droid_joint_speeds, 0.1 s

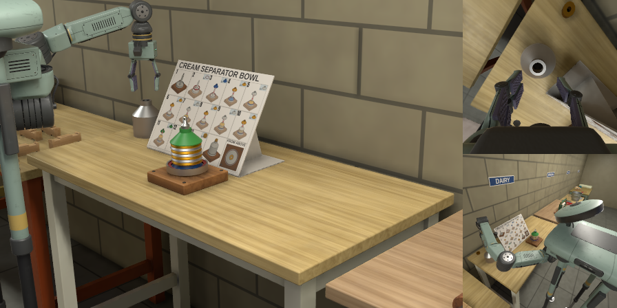R joints -70 105 76 87 75 104 114, 710 222 174, 0 -1 -100, 71 -71 0, 64. Torso joints 602. Base. Camera -437 -1724 645, 58 75 -31, 79 -62 -3

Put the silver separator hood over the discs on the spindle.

[-0.01, -0.02, 0.02, -0.03, 0.03, -0.01, 0.05, 0.47, 0.000, 0.000, 0.000, 0.00]
